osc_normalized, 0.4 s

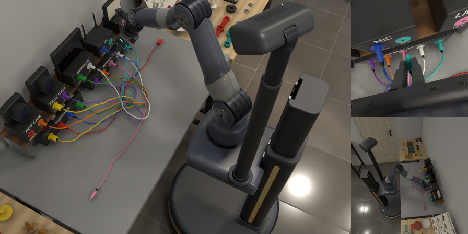R 639 -146 154, 49 1 -87, 0 -100 -1, 11. Base. Camera -123 783 1320, 26 -50 -83, -88 -47 0

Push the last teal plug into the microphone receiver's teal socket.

[0.090, -0.001, -0.004, 0.000, 0.000, 0.000, 1.00, 0.000, 0.000, 0.000]
